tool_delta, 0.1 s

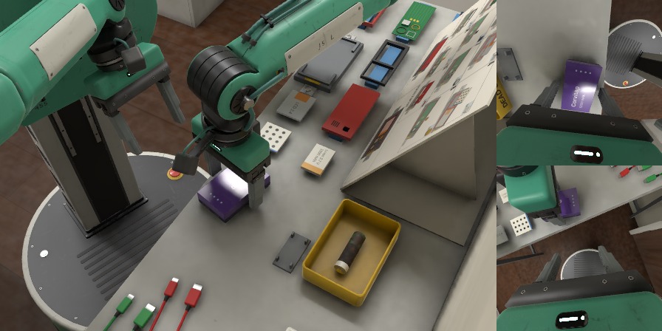R -173 629 565, 29 92 -28, -70 0 -71, 75. L -56 681 499, -1 100 0, -71 0 71, 80. Camera 704, -4 79 62, 100 5 0

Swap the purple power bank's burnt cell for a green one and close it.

R500500500 L500500498500500500500
